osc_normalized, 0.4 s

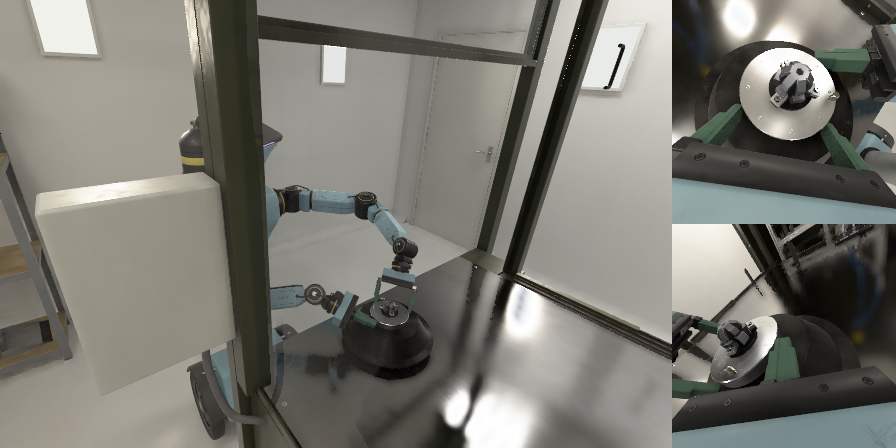R 632 174 101, 80 53 -27, 47 -84 -26, 0. L 609 291 105, 31 -53 -79, -86 -51 1, 110. Camera 1213 -469 841, -71 57 -42, 61 79 4

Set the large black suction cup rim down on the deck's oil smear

[0.101, -0.277, 0.035, -0.063, 0.014, -0.207, 1.00, 0.120, -0.281, 0.042, -0.002, -0.001, -0.045, -1.00]
